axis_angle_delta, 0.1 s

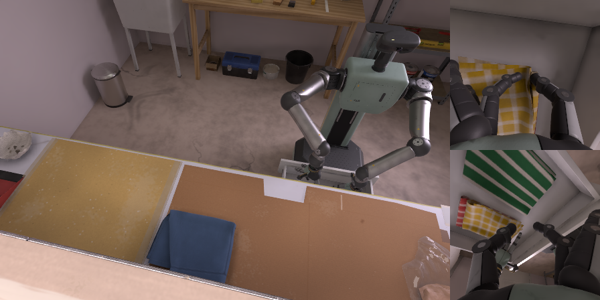R 548 -230 619, -9 11 -99, -76 -65 0, 29, tips 0 -24 145, 23 102 130, 0 22 147, -23 103 129. L 475 39 445, -21 8 -97, -1 100 9, 13, tips 0 18 145, 23 -102 129, 0 -13 147, -23 -99 132. Base. Camera 1456 -526 1979, -59 -13 -79, -22 98 1

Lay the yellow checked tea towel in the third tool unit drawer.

right position: 0.0 0.0 0.0; gripper: 2.9; thumb: 0.0 0.0 0.0; index: 0.0 0.1 -0.1; middle: 0.0 0.1 0.0; ring: 0.0 -0.1 0.0
left position: 0.0 -0.4 -0.1; gripper: 0.3; thumb: 0.0 -0.5 0.0; index: 0.0 0.0 0.0; middle: 0.0 0.6 -0.1; ring: 0.0 -0.4 -0.4
base: 0.0 0.0 0.0
